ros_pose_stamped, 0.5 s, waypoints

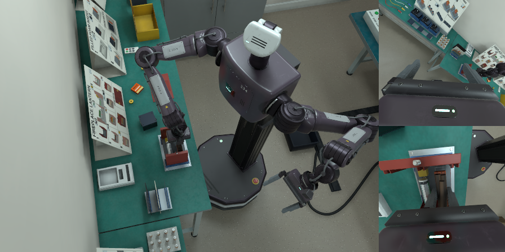R 353 -107 94, -1 -1 -100, -91 41 0, 25. L 290 416 470, 66 -25 -70, 2 -93 36, 110. Base. Camera 780 498 1748, -28 -35 -89, -80 60 2
right_pose: {position: {x: 0.3526, y: -0.1069, z: 0.0941}, orientation: {x: 0.543, y: -0.840, z: 0.002, w: 0.005}}
right_gripper: {position: 0.0248}
left_pose: {position: {x: 0.2901, y: 0.4164, z: 0.4704}, orientation: {x: 0.920, y: 0.075, z: 0.348, w: 0.166}}
left_gripper: {position: 0.1100}
base: {forward: 0.0000, left: 0.0000, turn_left: 0.000}

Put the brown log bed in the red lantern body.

right_pose: {position: {x: 0.3525, y: -0.1070, z: 0.0616}, orientation: {x: 0.543, y: -0.840, z: 0.002, w: 0.005}}
right_gripper: {position: 0.0000}
left_pose: {position: {x: 0.2901, y: 0.4162, z: 0.4705}, orientation: {x: 0.920, y: 0.075, z: 0.348, w: 0.165}}
base: {forward: -0.0001, left: -0.0001, turn_left: 0.000}
